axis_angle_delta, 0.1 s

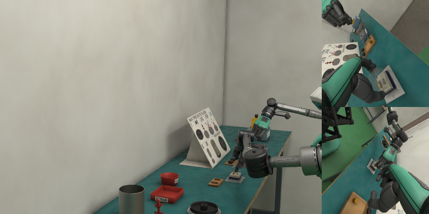R 502 -420 153, 30 8 -95, -11 99 5, 15, tips 17 26 106, 17 68 108, 7 43 74, -10 40 66, -22 39 59. L 538 -191 64, 34 3 -94, -10 99 -1, 55, tips 15 -10 124, 24 -81 126, 6 -81 125, -10 -43 56, -22 -42 51. Base. Camera -75 1787 696, 46 -87 -16, -88 -47 1

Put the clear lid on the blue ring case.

right position: 0.0 0.0 0.0; gripper: 1.5; thumb: 0.0 0.0 0.0; index: 0.0 0.0 0.0; middle: 0.0 0.0 0.0; ring: 0.0 0.0 0.0; little: 0.0 0.0 0.0
left position: 0.1 0.0 0.0; gripper: 4.1; thumb: 0.0 -1.3 -0.1; index: 0.0 0.6 -0.1; middle: 0.0 0.7 -0.1; ring: 0.0 0.1 0.0; little: 0.1 0.0 0.0
base: 0.0 0.0 0.0
